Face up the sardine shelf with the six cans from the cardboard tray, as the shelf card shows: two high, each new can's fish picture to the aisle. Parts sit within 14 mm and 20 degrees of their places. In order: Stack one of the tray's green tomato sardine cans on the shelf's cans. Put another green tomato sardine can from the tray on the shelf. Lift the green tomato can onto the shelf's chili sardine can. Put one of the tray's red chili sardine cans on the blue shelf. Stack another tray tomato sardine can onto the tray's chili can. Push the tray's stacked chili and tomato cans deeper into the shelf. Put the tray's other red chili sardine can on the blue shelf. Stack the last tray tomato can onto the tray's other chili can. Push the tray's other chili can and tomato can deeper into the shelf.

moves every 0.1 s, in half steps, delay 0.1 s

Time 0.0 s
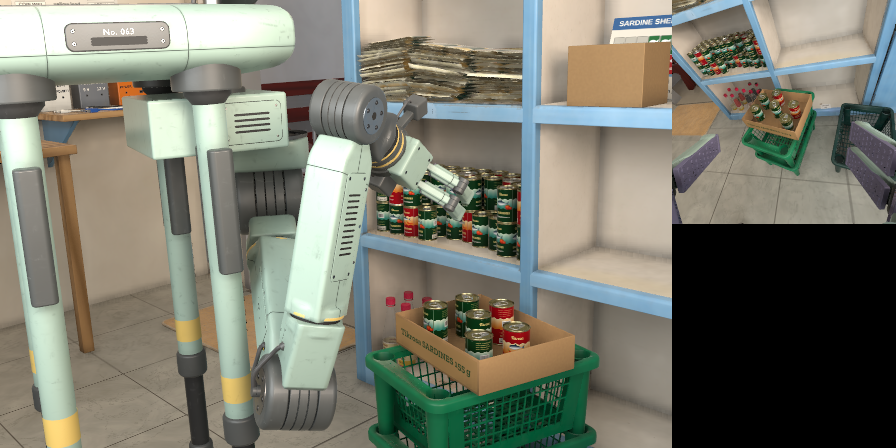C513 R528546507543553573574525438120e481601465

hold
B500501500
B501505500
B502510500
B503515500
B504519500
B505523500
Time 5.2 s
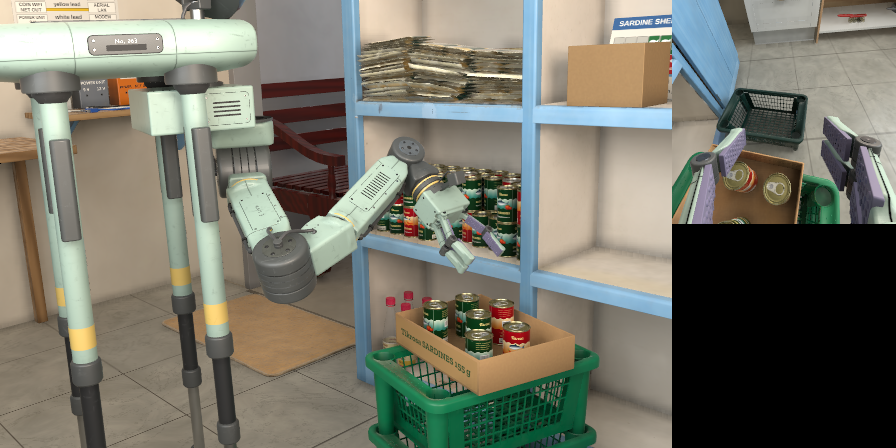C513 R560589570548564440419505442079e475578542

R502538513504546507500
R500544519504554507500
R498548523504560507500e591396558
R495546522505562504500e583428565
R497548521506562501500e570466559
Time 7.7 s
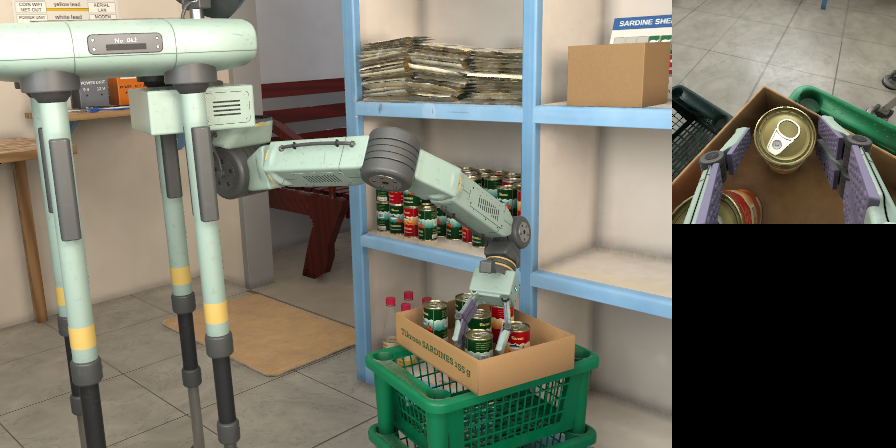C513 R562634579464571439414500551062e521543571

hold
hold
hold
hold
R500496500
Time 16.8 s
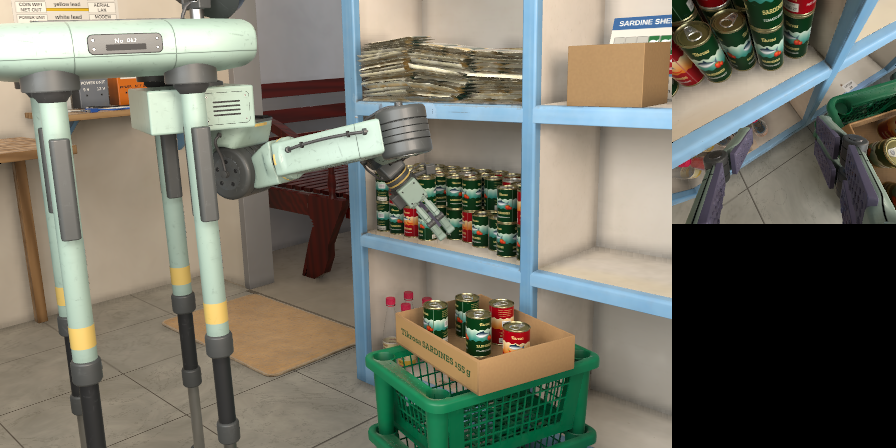C513 R557602680560579507510501400065e528533587

R513526429498566508500
R513526429500564507500
R513528429500564507500
R513528429502564506500
R512528427502566506500e498506494
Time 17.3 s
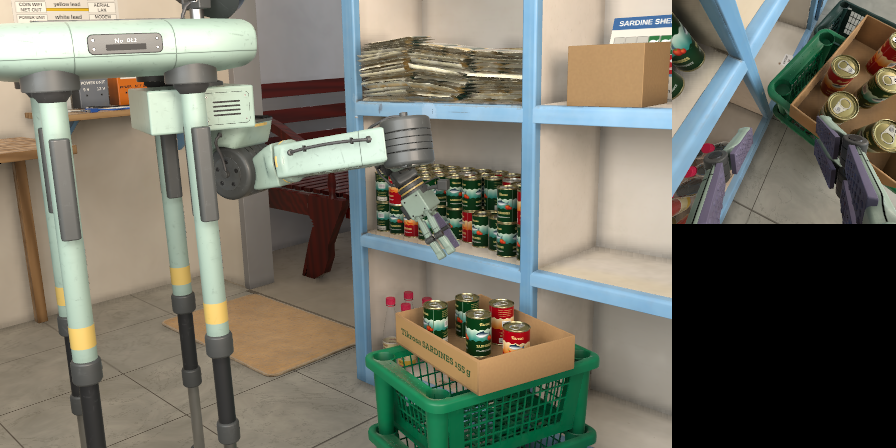C513 R560609660548584474452501412065e530538588

R513526429503564505500e495488492
R515526428503564505500e492500481
R515526428506564506500
R512524435505558504500
R512522442504552502500e490506478
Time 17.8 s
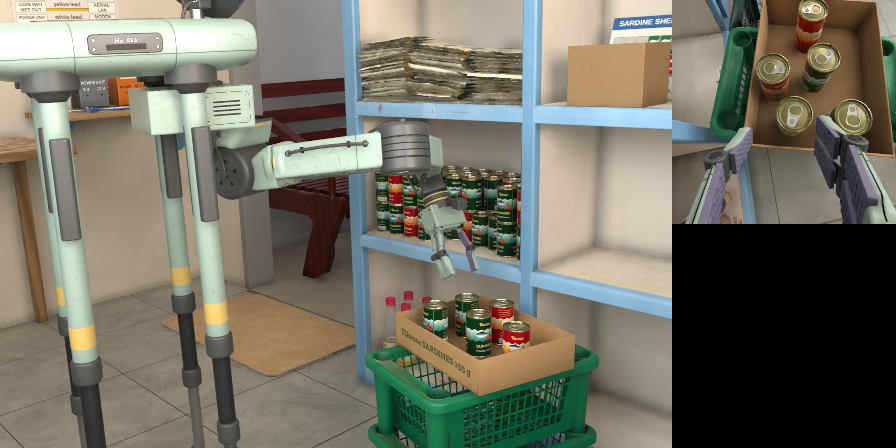C513 R563617641522587456411500455065e528541584

R509518456503538501500e491486487
R506510470503524501500e494484494
R503506486503512501500
R502502496500504500500
R500500500
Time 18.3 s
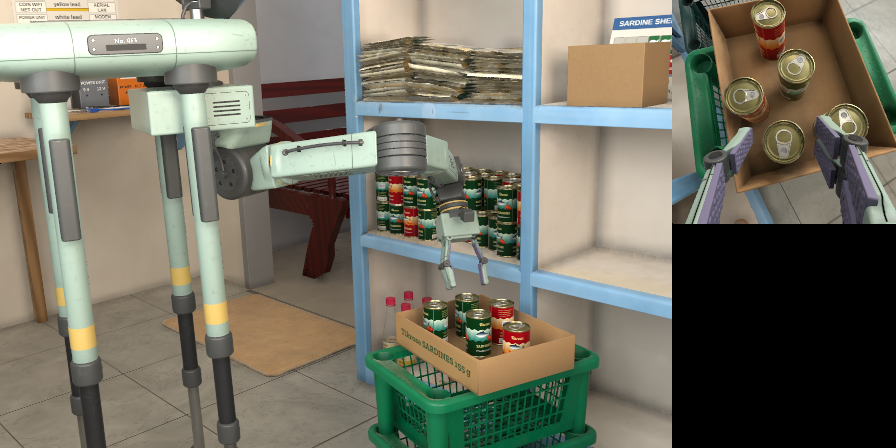C513 R565620632510588454402500480065e526540580

hold
hold
hold
R500518500
R500536500
R498554501
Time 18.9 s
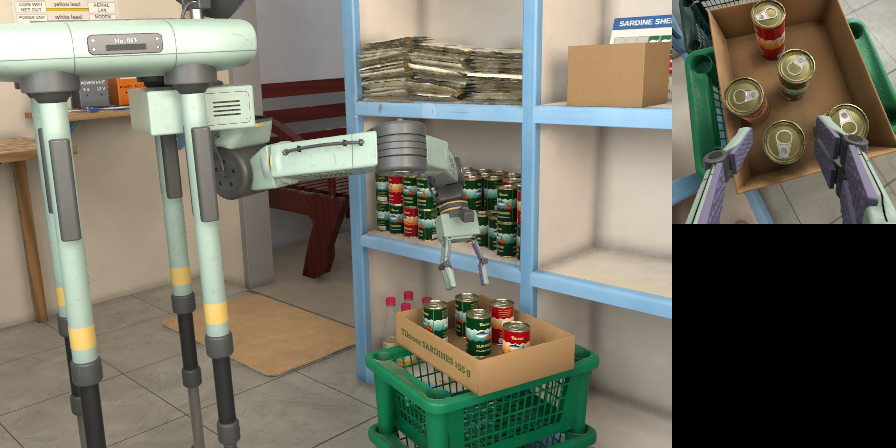C513 R565621632510588454402500480065e526541581

R499558503
R499550503
R500534500502500499478
R499516498
hold
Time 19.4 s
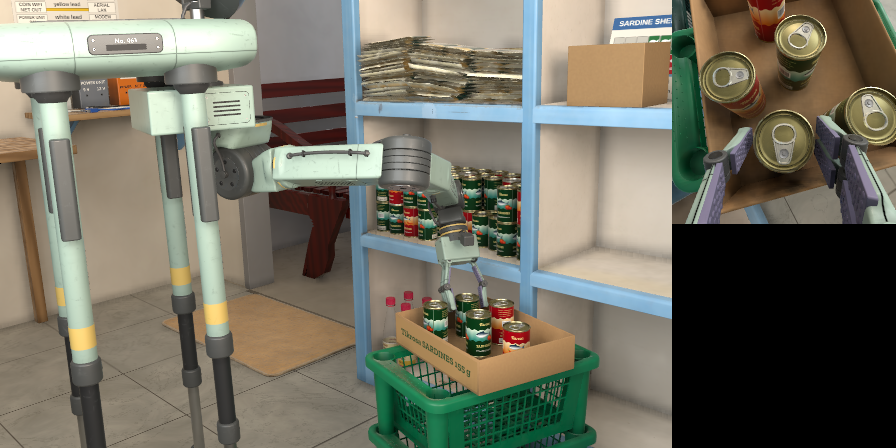C513 R565634632510588454402500480064e528548582

R500500500
hold
hold
hold
hold
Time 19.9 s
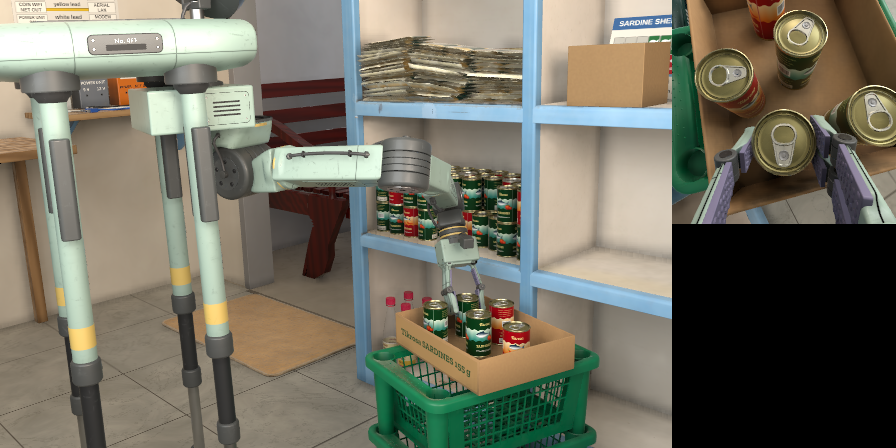C513 R564635632510588454402500480053e528548582

R500496500
R500480500
R500460500
R501432502
R501408502
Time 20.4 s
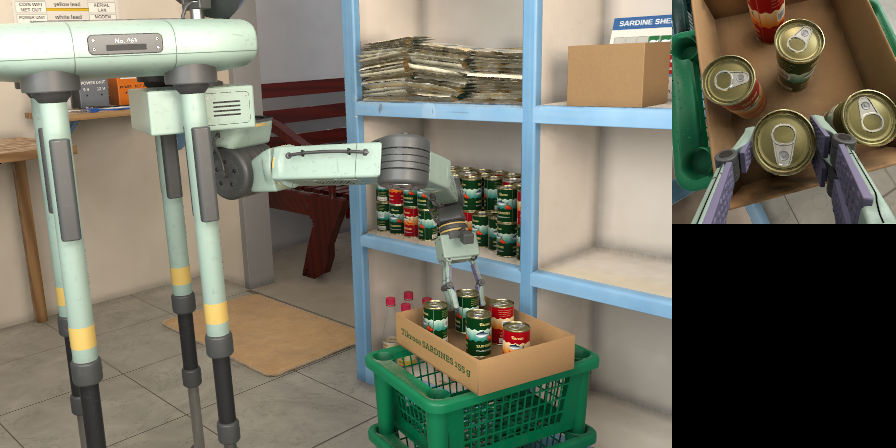C513 R564629632510588454402500479052e527543581

R499392506498496501500
R498390511498488501500
R494416528500468500500
R490444543500450500500
R487470554498440501500
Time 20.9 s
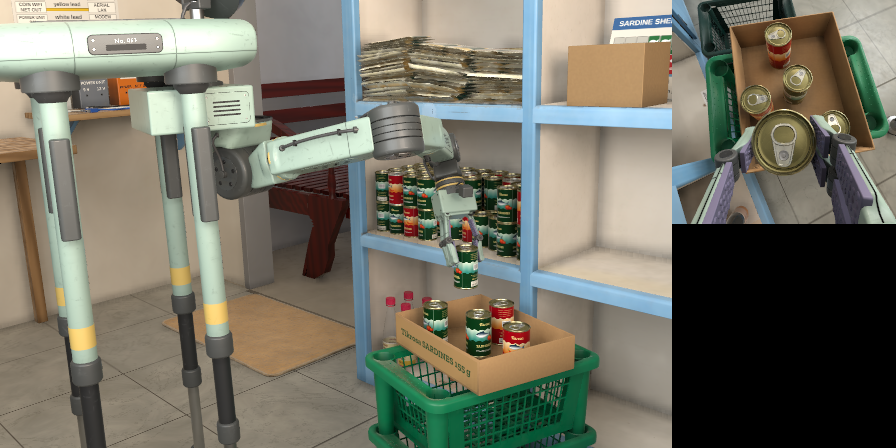C513 R564604637517588457407500463052e523529580

R487490556498438501500
R487498556500436500500
R486498555502436499500
R487496554502436499500
R488498555500436500500
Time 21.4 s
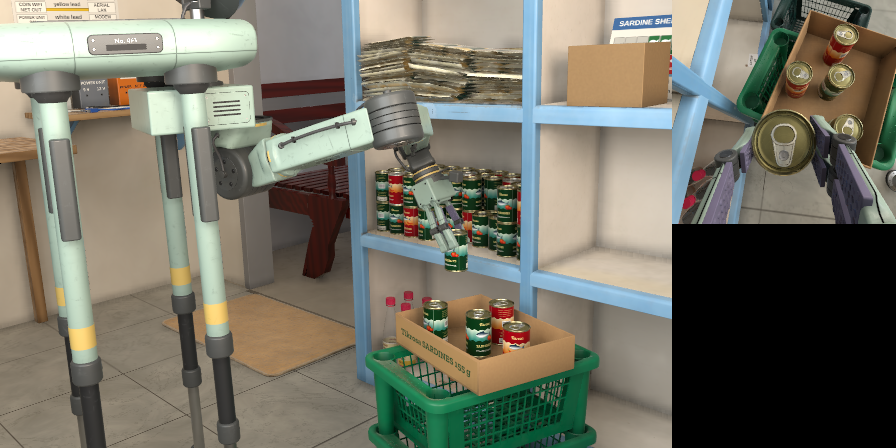C513 R561601650537588471438500422052e523527581

R488498555500436500500
R488498555501436502500
R489496553501438502500
R489496553500436500500
R489496553500436500500
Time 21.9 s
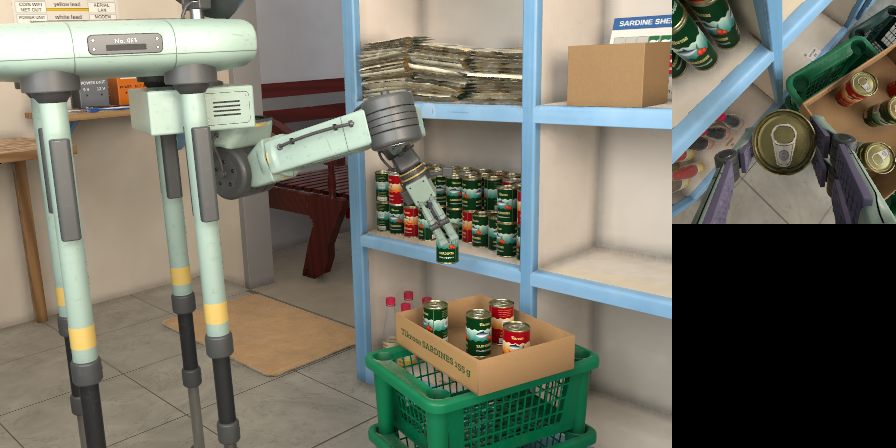C513 R558601665547588496492500400052e522528579

R490496554500436500500
R490496554501436502500
R490498554501436502500
R493498555502438499500
R492498558502436499500
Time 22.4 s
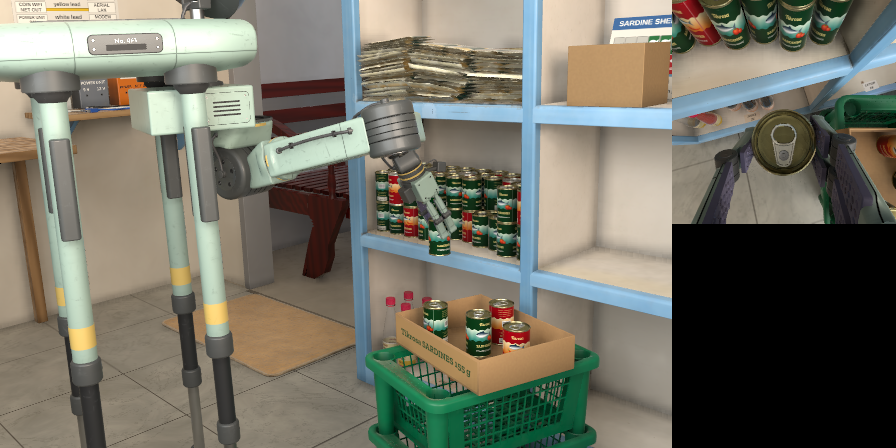C513 R556600679541589523549500413052e522531577

R496498560500436500500
R498500566500436500500
R502502573500436500500
R505504573502438499500
R509504573502444499500
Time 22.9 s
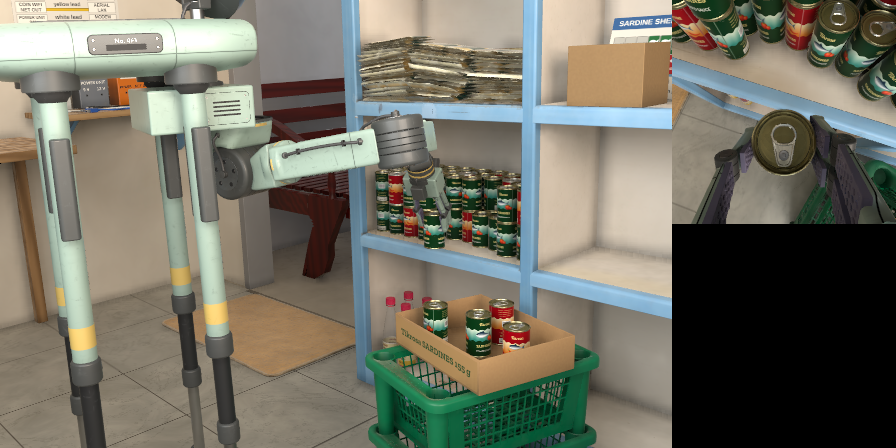C513 R555601697521589542589500455052e527538582

R512506569502450499500
R509504554502464499500
R507504536499476498500
R505500518499488498500
hold
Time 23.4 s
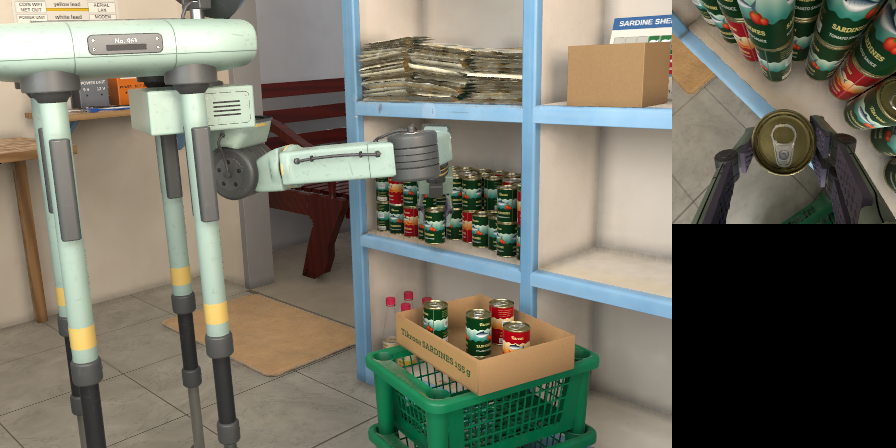C513 R558602712503588547600500493052e534546596

R500498500502500499500
hold
R501500502
R508504509
R518512517
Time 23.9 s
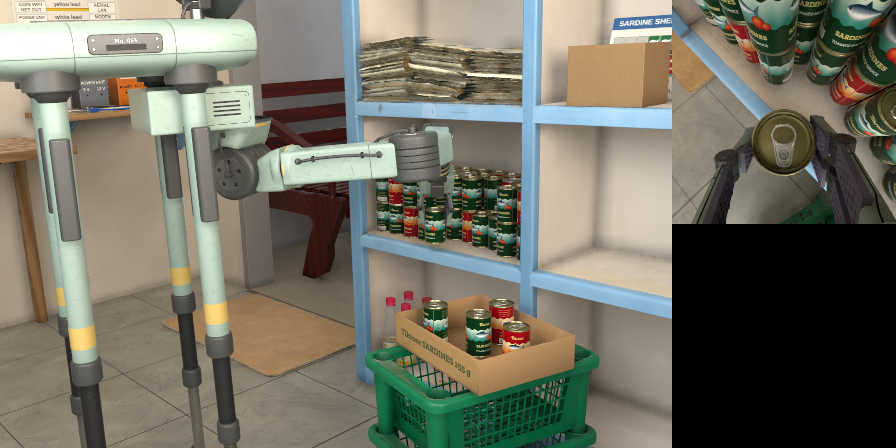C513 R558602713503588547600500495052e534546597

R525516524
R526518528
R521520525
R513520513500500500519
R505512504
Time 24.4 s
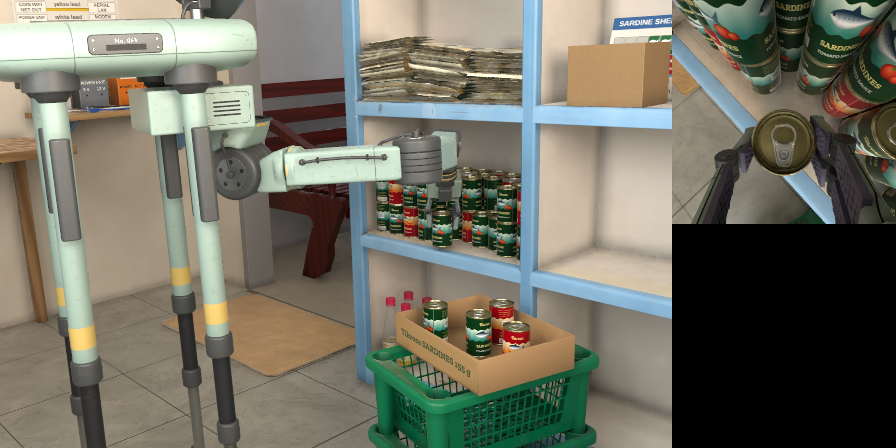C513 R564607719502588547600500495052e536549604

R501502502
R500500500
hold
hold
R500500500502502499500
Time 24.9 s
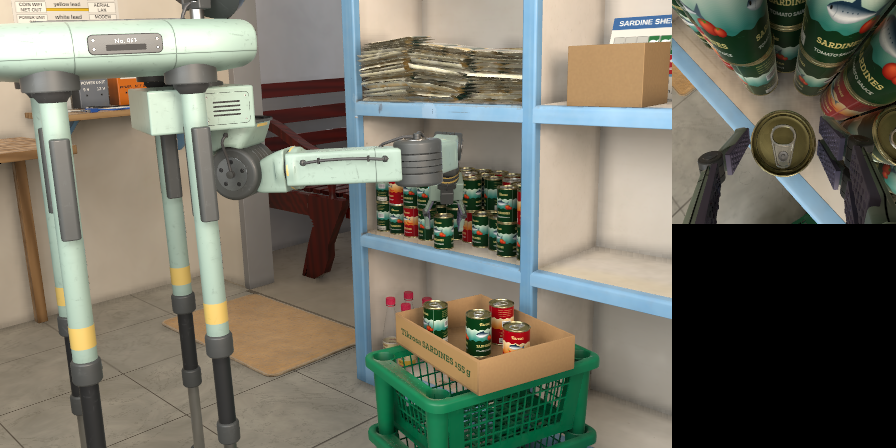C513 R565608720502588547600500495072e536550605

R499500498507508500500
R501502497516516499500
R499504496526528495500
R498506494533538492500
R497506495538540492500
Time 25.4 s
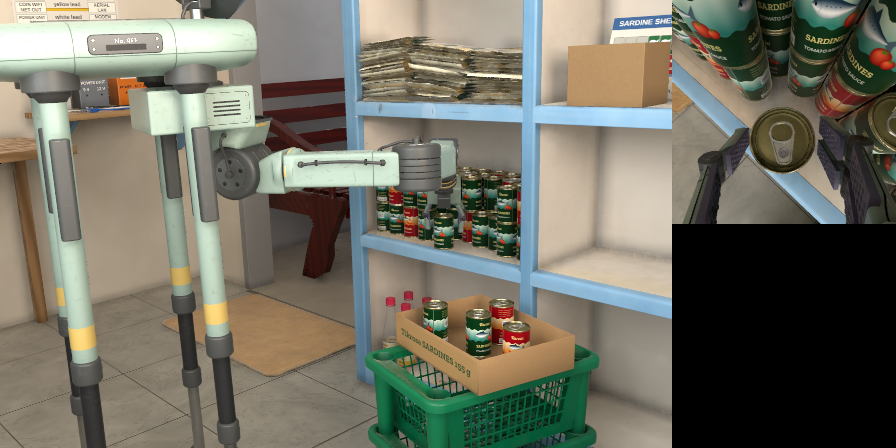C513 R565609719510583555599499483072e535552598

R495504496537538490500e477568446
R495504496529530490500
R499500498521520491471
hold
R501500502503504498500
